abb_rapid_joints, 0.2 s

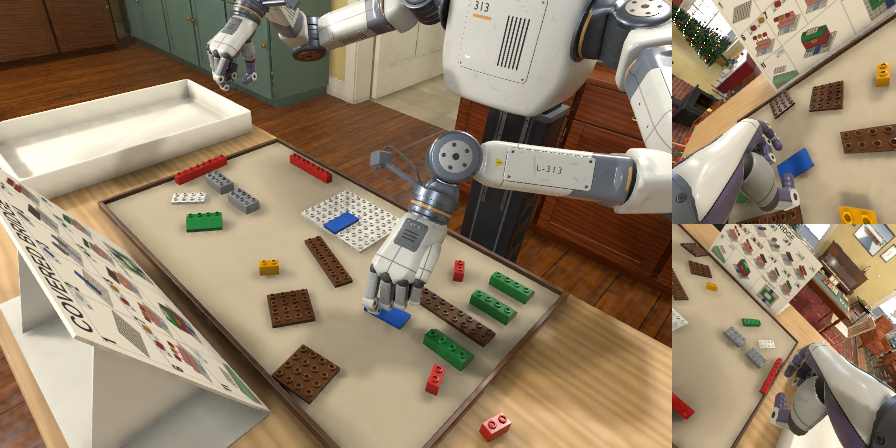R joints 34 59 -10 115 62 -90 18, 520 -356 180, 0 -1 -100, 99 17 -1, 14, tips 17 26 107, 17 67 108, 6 43 74, -10 40 66, -21 39 60. L joints 67 39 -75 96 39 -76 67, 634 180 37, -1 0 -100, -99 -16 1, 22, tips 16 -21 106, 17 -73 108, 6 -43 74, -10 -40 66, -22 -39 60. Torso joints 653. Base. Camera 1029 460 519, -57 -57 -59, -72 69 3
T_ROB_R: MoveAbsJ [34.4,59.1,-10.3,115.0,62.1,-90.3,18.5], vmax, fine, tool0;
T_ROB_R: g_MoveTo 13.9;
T_ROB_R: Set_thumb [17.5,26.4,106.7];
T_ROB_R: Set_index [17.2,67.2,108.0];
T_ROB_R: Set_middle [6.5,43.4,73.7];
T_ROB_R: Set_ring [-9.6,40.0,65.7];
T_ROB_R: Set_little [-21.3,38.8,59.5];
T_ROB_L: MoveAbsJ [66.8,39.2,-75.0,95.6,38.8,-75.7,66.8], vmax, fine, tool0;
T_ROB_L: g_MoveTo 22.1;
T_ROB_L: Set_thumb [16.4,-20.9,106.1];
T_ROB_L: Set_index [16.7,-72.6,107.9];
T_ROB_L: Set_middle [6.2,-43.5,74.1];
T_ROB_L: Set_ring [-9.9,-40.1,65.9];
T_ROB_L: Set_little [-21.5,-39.2,60.0];
Set_torso [653.2];
Set_base [0.0,0.0,0.0];

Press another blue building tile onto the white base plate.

T_ROB_R: g_MoveTo 14.1;
T_ROB_R: Set_thumb [17.5,26.3,106.6];
T_ROB_R: Set_index [17.2,67.3,108.1];
T_ROB_R: Set_middle [6.5,43.4,73.9];
T_ROB_R: Set_ring [-9.6,40.1,65.9];
T_ROB_R: Set_little [-21.0,38.8,59.5];
T_ROB_L: MoveAbsJ [64.7,38.9,-75.5,94.7,36.7,-74.1,67.9], vmax, fine, tool0;
T_ROB_L: g_MoveTo 21.9;
T_ROB_L: Set_thumb [16.5,-21.6,106.1];
T_ROB_L: Set_index [16.8,-72.5,107.9];
T_ROB_L: Set_middle [6.2,-43.5,74.2];
T_ROB_L: Set_little [-20.6,-38.6,59.7];
